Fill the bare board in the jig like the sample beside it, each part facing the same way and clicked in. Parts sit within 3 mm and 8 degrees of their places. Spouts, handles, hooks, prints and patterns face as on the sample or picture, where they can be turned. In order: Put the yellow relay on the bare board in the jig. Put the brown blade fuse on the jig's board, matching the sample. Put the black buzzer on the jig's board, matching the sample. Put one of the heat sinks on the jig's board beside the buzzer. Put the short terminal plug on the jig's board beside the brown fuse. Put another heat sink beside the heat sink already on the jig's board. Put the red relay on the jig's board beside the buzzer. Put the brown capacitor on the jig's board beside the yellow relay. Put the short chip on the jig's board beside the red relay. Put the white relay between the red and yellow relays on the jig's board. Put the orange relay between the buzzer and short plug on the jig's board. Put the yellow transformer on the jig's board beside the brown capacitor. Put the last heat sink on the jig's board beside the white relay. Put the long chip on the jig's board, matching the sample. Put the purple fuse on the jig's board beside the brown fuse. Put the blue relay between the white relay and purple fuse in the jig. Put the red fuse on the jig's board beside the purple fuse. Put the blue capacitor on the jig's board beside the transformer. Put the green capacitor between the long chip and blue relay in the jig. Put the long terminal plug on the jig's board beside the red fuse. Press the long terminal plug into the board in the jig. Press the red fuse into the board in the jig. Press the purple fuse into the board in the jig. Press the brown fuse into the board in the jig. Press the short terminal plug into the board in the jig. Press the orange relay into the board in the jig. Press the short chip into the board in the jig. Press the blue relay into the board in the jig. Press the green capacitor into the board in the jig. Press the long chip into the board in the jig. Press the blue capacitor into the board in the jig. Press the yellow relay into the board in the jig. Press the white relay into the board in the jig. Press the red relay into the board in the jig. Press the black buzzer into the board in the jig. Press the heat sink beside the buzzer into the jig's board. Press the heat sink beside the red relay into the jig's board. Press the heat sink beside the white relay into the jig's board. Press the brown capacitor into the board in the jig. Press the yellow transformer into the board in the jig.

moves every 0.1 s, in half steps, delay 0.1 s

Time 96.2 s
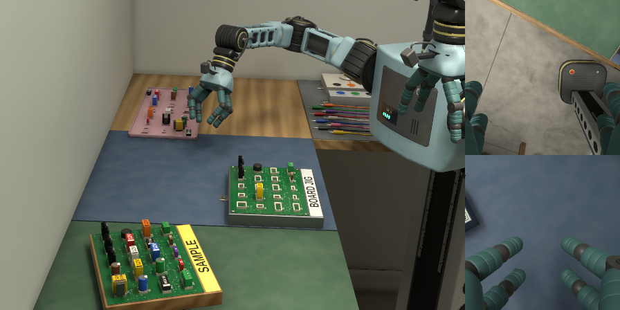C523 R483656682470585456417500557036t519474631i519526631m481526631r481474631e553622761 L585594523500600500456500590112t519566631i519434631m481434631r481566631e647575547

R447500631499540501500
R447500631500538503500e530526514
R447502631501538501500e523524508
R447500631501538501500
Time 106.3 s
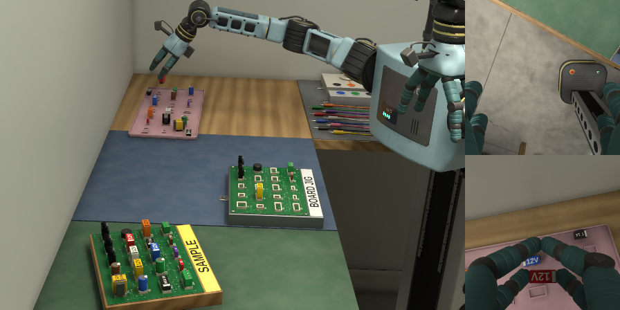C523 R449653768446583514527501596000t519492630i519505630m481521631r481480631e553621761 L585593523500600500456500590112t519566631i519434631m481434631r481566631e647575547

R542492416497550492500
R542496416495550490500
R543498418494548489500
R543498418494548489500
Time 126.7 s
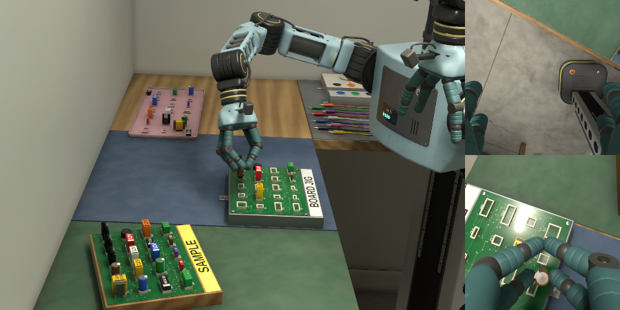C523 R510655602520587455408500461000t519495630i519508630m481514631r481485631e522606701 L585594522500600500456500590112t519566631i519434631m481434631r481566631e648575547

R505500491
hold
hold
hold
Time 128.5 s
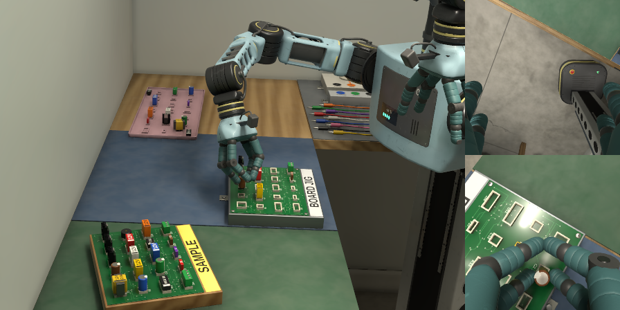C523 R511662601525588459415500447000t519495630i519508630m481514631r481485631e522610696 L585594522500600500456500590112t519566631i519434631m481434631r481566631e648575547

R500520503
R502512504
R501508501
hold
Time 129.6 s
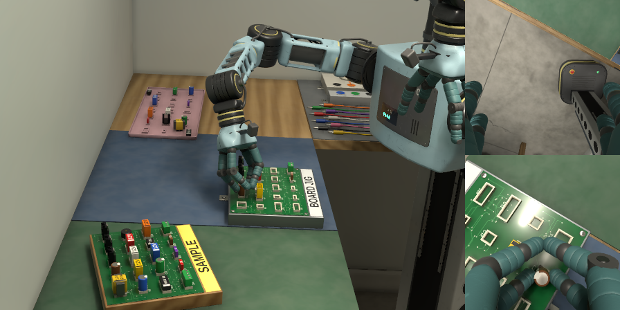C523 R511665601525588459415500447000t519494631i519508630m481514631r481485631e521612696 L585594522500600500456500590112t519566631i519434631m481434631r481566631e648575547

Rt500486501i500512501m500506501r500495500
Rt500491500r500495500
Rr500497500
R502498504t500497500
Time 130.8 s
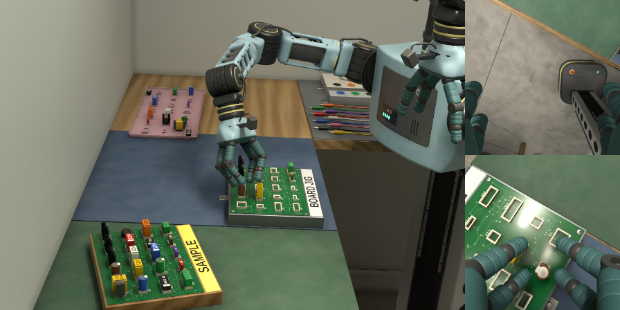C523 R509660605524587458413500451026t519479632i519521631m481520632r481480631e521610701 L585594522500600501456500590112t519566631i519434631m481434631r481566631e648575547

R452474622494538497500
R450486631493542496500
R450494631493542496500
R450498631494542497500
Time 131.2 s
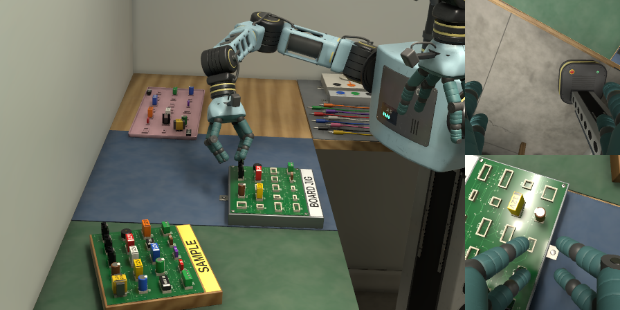C523 R500657626514585449404500473025t519480631i519521631m481520632r481480631e525609723 L585594523500600500456500590112t519566631i519434631m481434631r481566631e648575547

R450498631494542497500
R450498631493542499500e554516601
R450500631493544499500
R450500631494544500500
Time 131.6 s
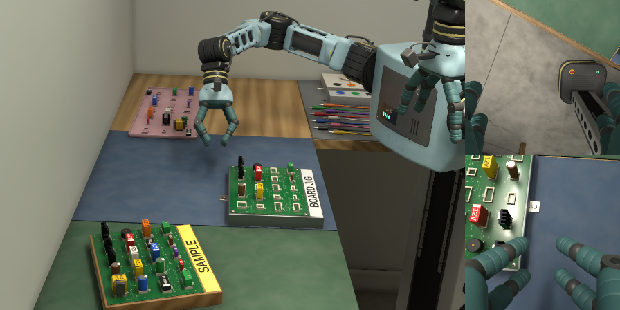C523 R491656648501582443400500498025t519480631i519521631m481520632r481480631e534613742 L585594522500600500456500590112t519566631i519434631m481434631r481566631e648575547

R453500631494542500500
R451500629494542500500
R451500629494542500500
R451500629493542502500
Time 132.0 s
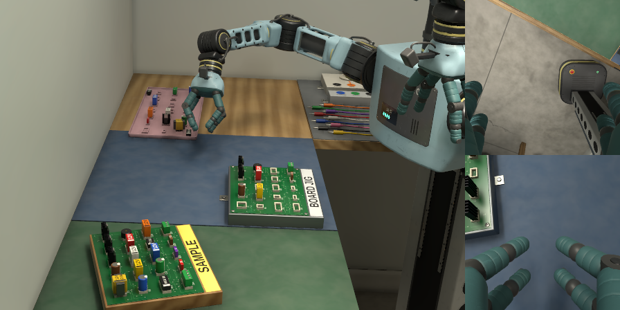C523 R482656670486580441403501524025t519480631i519521631m481520632r481480631e545618755 L585594523500600500456500590112t519566631i519434631m481434631r481566631e648575547

R453500631494542503500
R453500631494544503500
R454500629494544503500
R453498628494542503500
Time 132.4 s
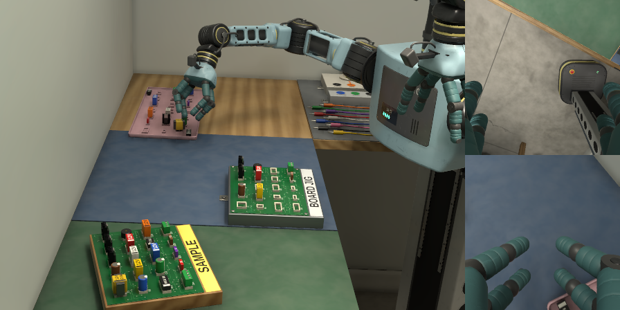C523 R473656693470577444412501548025t519480631i519521631m481520632r481480631e555623762 L585594523500600500456500590112t519566631i519434631m481434631r481566631e647575547

R453498628496542504500
R453500628496542504500e534516513
R455498628495544506500e527518512
R455498628495544506500e522514509
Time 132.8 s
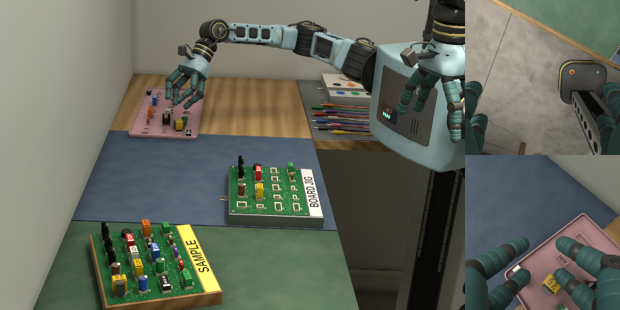C523 R464656715455574450427501568025t519480631i519521631m481520632r481480631e561626765 L585594523500600500456500590112t519566631i519434631m481434631r481566631e647575547

R455498628496542507500e516508506
R454500626497542506500e509504502
R454500626499542507500e500502500
R454498626498544509500e496502499
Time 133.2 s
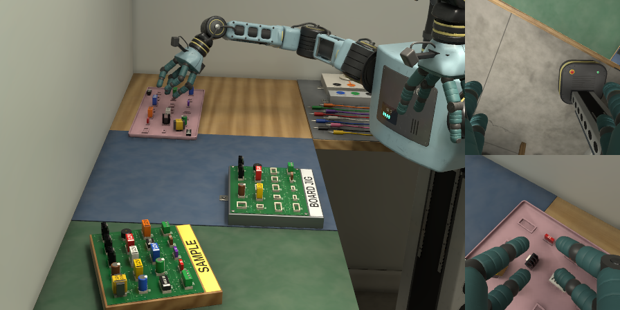C523 R456656738442571461446501584025t519480631i519521631m481520632r481480631e563627766 L585593523500600500456500590112t519566631i519434631m481434631r481566631e647575547

R455498628498544509500
R455498628498544509500
R454500626499544507500
R454504626500544508500
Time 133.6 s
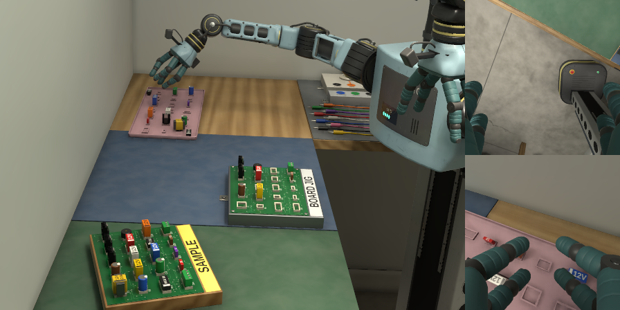C523 R448656757432568474466502594025t519480631i519521631m481520632r481480631e562626766 L585593523500600500456500590112t519566631i519434631m481434631r481566631e647575547

R454514624500544508500
R457528618500542508500
R460540611502538507500
R468540593502532507500
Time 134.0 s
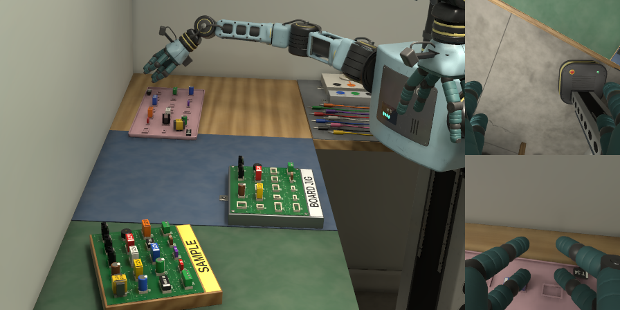C523 R440660779425565491490502599025t519480631i519521631m481520632r481480631e556624763 L585593523500600500456500590112t519566631i519434631m481434631r481566631e647575547

R477534569503524506500
R485520540502516504500
R492510520
R497502506501504501500
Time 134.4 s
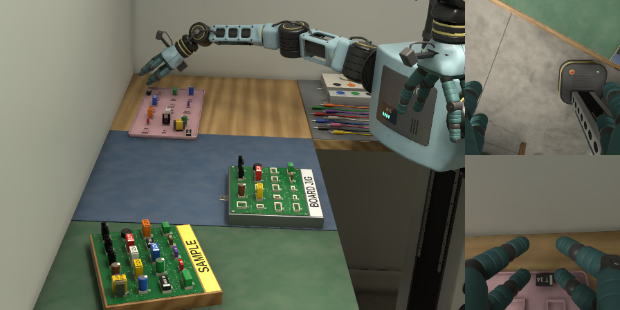C523 R436666791423563502504502600025t519480631i519521631m481520632r481480631e547623757 L585593523500600500456500590112t519566631i519434631m481434631r481566631e648575547

hold
hold
hold
hold
hold
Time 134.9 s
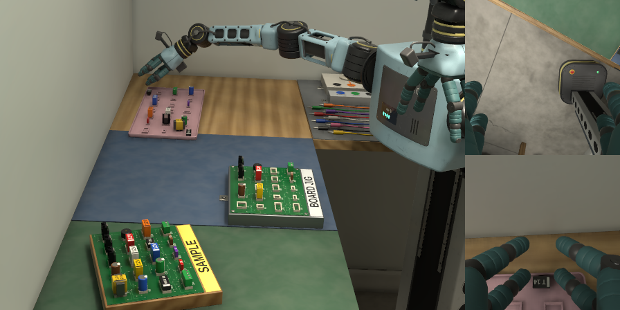C523 R436666791423563503504501600025t519480631i519521631m481520632r481480631e547623757 L585593523500600500456500590112t519566631i519434631m481434631r481566631e647575547

R503496494
hold
R504496496
hold
R504498498
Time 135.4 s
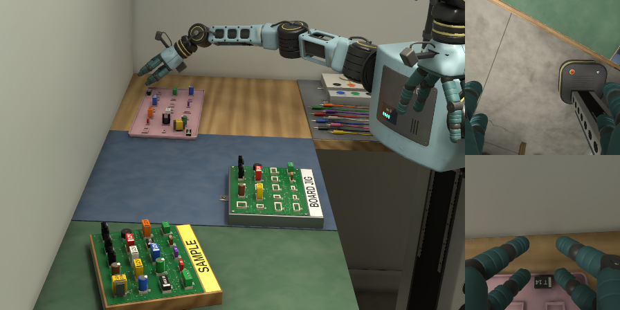C523 R436666791423563503504501600025t519480631i519521631m481520632r481480631e548623757 L585593523500600500456500590112t519566631i519434631m481434631r481566631e647575547

hold
hold
R503510500t500497500i500502500m500503500r500497500
R503522500
R503534500r500498500
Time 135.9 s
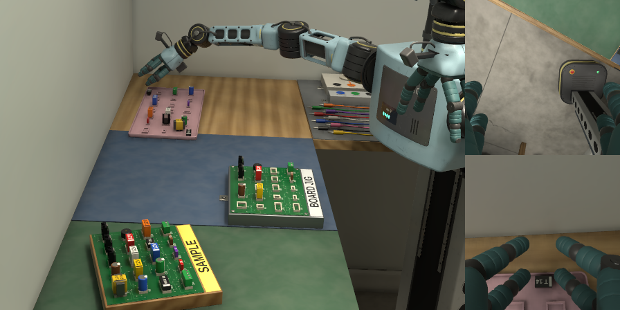C523 R436667791423563503504501600027t519478631i519521631m481521632r481478631e548623757 L585593523500600500456500590112t519566631i519434631m481434631r481566631e647575547

R503536500
R503530500
R503520500
R504510498
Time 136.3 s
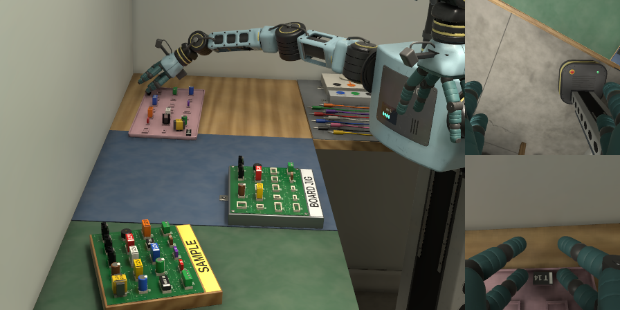C523 R436673791422563503504501600030t519477631i519522631m481523632r481477631e546624756 L585593523500600500456500590112t519566631i519434631m481434631r481566631e647575547

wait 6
R503496500
hold
hold
hold
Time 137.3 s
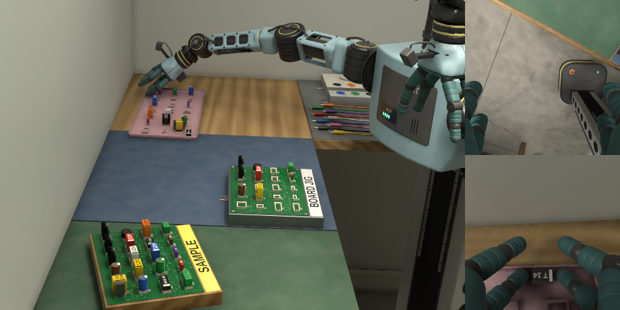C523 R436674791423563503504501600030t519477631i519523631m481523632r481477631e546624756 L585593523500600500456500590112t519566631i519434631m481434631r481566631e647575547

Rt500505500i500494500m500494500r500505500
hold
Rt500505500i500494500m500494500r500505500
Rt500505500i500494500m500494500r500505500
Rt500505500i500494500m500498500r500501500
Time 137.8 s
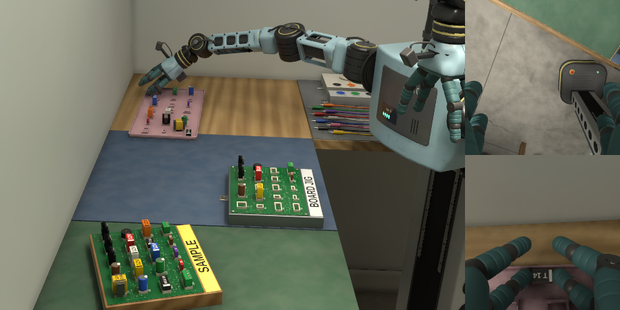C523 R436674791423563503504501600017t519483631i519516632m481517632r481481631e546624756 L585593523500600500456500590112t519566631i519434631m481434631r481566631e647575547

Rt500505500i500494500m500499499r500500499
Rt500505500i500494500
Rt500505500i500494500
Rt500506500i500494500r500500501
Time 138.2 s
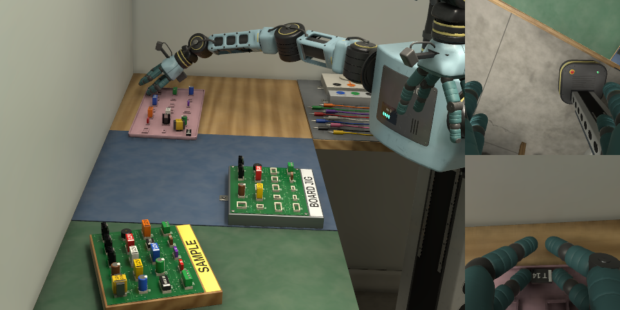C523 R436674791423563503504501600005t519489631i519510632m481517631r481481631e546624756 L585593523500600500456500590112t519566631i519434631m481434631r481566631e647575547

R501496499t500506500r500500501
Rt500502499i500496498m500496499r500503499
Rt500506496i500488493m500487495r500512495
Rt500501498i500495497m500494498r500505498
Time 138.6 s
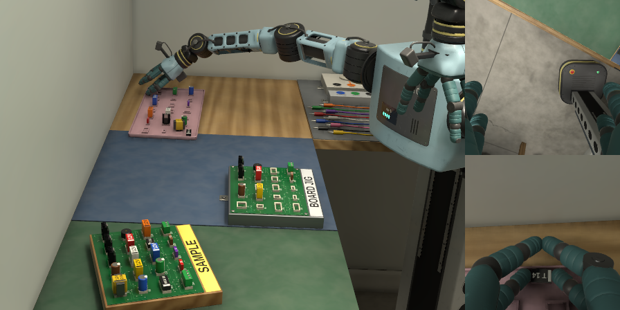C523 R436674791423563503504501600000t519493631i519505631m481516631r481481631e546624756 L585593523500600500456500590112t519566631i519434631m481434631r481566631e647575547

hold
R503486500
R503468500
R507444493500506500500
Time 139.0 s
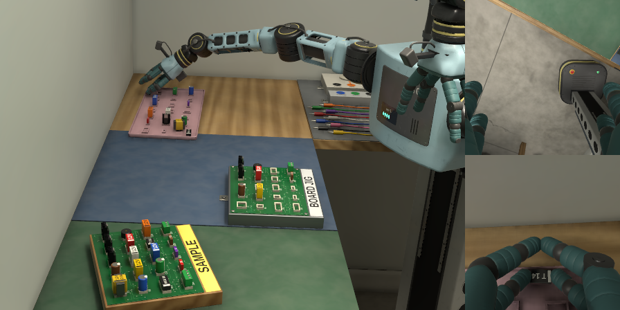C523 R436673791423563503504501600000t519492630i519505631m481516631r481481631e546624756 L585593523500600500456500590112t519566631i519434631m481434631r481566631e647575547

R512422481499514499500
R515412475500520500500
R512432484501516501500
hold
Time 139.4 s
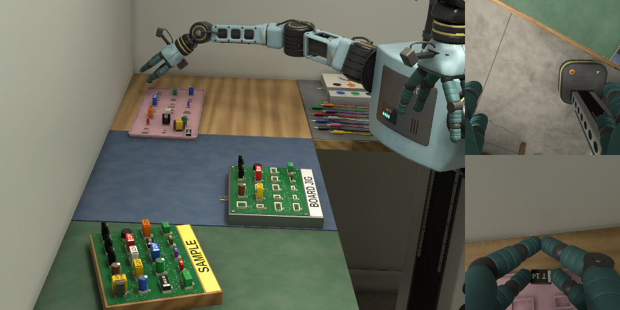C523 R438660788423564509513501599000t519492630i519505631m481516631r481481631e553623761 L585593523500600500456500590112t519566631i519434631m481434631r481566631e647575547

hold
hold
R503498500
hold
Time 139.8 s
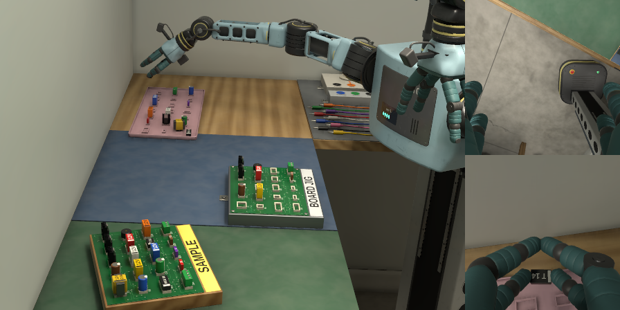C523 R437659788423563510514501599000t519492630i519505631m481516631r481481631e554623761 L585593523500600500456500590112t519566631i519434631m481434631r481566631e647575547

hold
R515486478500516497500
R525474461498532493500
R533472449498544490500
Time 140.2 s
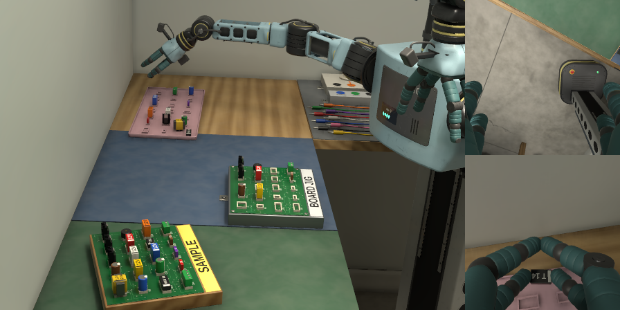C523 R439657785426565516522501598000t519492630i519505631m481516631r481481631e556623763 L585593523500600500456500590112t519566631i519434631m481434631r481566631e647575547

R536478446497548489500
R539486446495550487500
R540490447494548486500
R542492449492548485500
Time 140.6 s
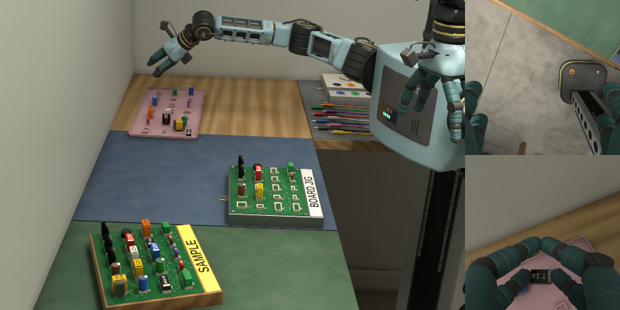C523 R445654777436570532545501589000t519492630i519505631m481516631r481481631e557623763 L585594523500600500456500590112t519566631i519434631m481434631r481566631e647575547

R543494447489546482500
R546494444487546482500
R547496443485546484500
R549496441484546485500
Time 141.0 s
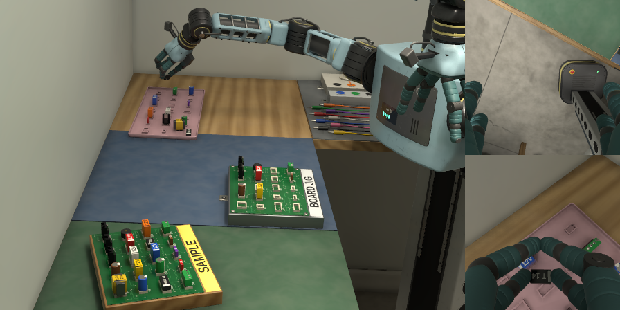C523 R454654767455578543570501571000t519492630i519505631m481516631r481481631e552621761 L585594523500600500456500590112t519566631i519434631m481434631r481566631e647575547

R551496441482544484500
R553496440482544484500
R556496437481546485500
R558496434481546488500e482484484
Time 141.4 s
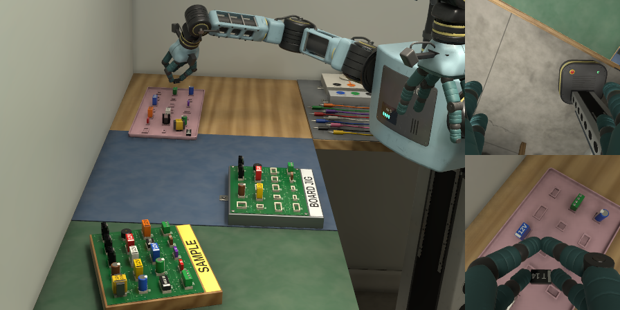C523 R463653757473586544587501550000t519492630i519505631m481516631r481481631e549619758 L585594523500600500456500590112t519566631i519434631m481434631r481566631e648575547

R561496431483546489500e487482485
R564496428486548492500
R568498424487548493500
R569498419488550495500
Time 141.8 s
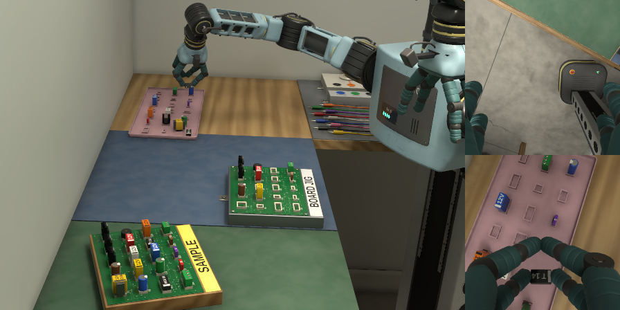C523 R473653745489590542597501523000t519492630i519505631m481516631r481481631e547617756 L585594523500600500456500590112t519566631i519434631m481434631r481566631e648575547

R570500415490550496500i500497499
R570500409494550497500e484480482
R570500407497548497500i500497498e482462478
R570498404503550497500e478450471
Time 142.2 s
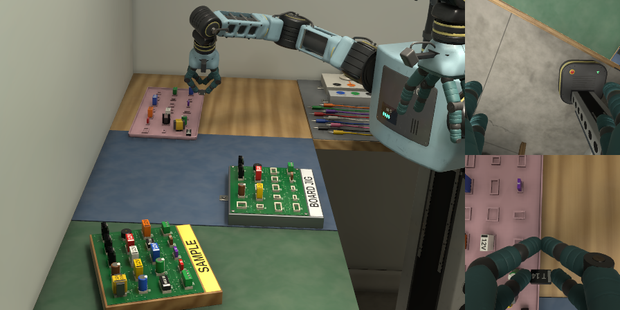C523 R485653730501592540600502495000t519492630i519505631m481516631r481481631e545615754 L585594523500600500456500590112t519566631i519434631m481434631r481566631e647575547

R570498404504550496500e474442463
R570500401508550494500e467446453
R568502400510550493500i500497499e464448445
R565502397512548492500
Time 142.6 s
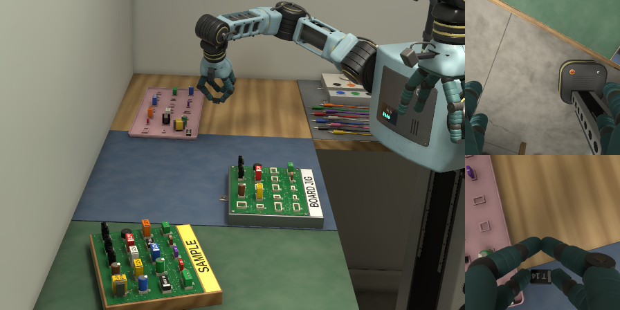C523 R497653713514589542594502466000t519492630i519505630m481516631r481481631e540605747 L585594523500600500456500590112t519566631i519434631m481434631r481566631e647575547

R561502396512548490500
R558502393514546488500
R555504393514546485500
R554504392515546484500
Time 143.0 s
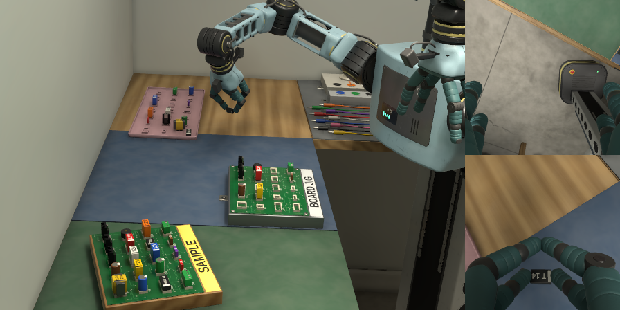C523 R506653697528585544583502444000t519492630i519506630m481516631r481481631e534601738 L585594523500600500456500590112t519566631i519434631m481434631r481566631e648575547

R552504390513546482500e465484405
R551504389513546482500
R548504389512546481500
R545504386509548481500
